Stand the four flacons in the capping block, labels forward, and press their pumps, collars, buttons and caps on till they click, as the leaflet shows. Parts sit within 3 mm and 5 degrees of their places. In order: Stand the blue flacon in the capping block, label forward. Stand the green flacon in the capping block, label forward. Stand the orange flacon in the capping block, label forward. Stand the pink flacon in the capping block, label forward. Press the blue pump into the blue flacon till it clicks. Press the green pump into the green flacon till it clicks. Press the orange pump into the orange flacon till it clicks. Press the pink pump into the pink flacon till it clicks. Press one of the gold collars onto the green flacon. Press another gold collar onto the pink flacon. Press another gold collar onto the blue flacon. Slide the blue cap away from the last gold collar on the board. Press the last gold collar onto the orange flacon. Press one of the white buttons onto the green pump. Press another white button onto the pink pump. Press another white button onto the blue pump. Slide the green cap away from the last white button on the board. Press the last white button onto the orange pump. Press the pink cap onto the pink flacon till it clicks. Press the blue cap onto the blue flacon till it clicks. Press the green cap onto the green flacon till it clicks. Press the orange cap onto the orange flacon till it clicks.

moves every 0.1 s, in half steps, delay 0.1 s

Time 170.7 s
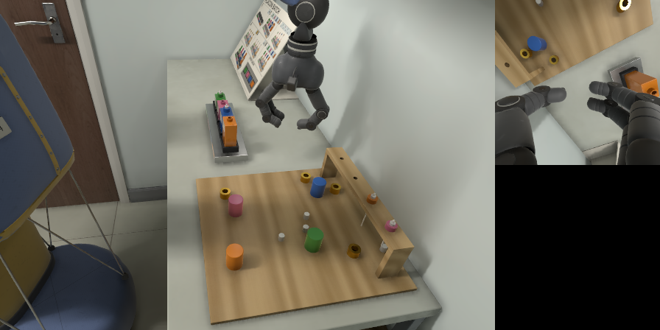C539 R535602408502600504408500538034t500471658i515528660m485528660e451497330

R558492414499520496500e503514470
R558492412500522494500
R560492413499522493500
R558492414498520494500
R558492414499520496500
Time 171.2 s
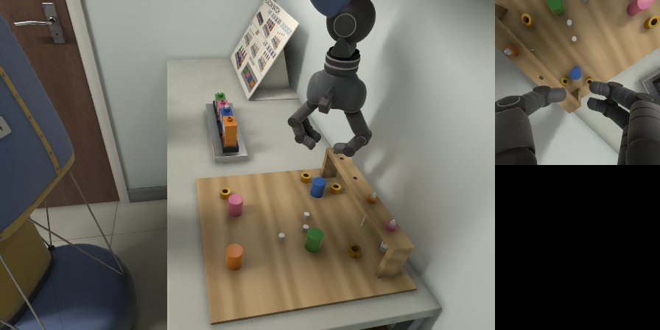C539 R551601386506600504416503555034t500471658i515528660m485528660e451499323

R556494416500522494500
R552498423500520494500e511520485
R547504432500516494500
R533510455499512496500
R522516473499508496500
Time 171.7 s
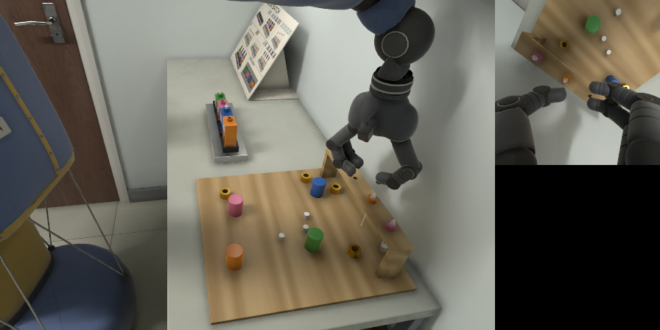C539 R566601363510599503428505569034t500471658i515528660m485528660e453504317

R509512489
R503504497
hold
R498500504
hold
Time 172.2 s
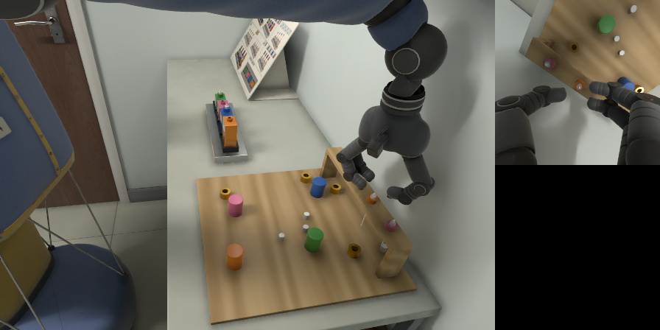C539 R569604359512599503430507571034t500471658i515528660m485528660e455506316

hold
hold
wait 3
R498496504
hold
hold
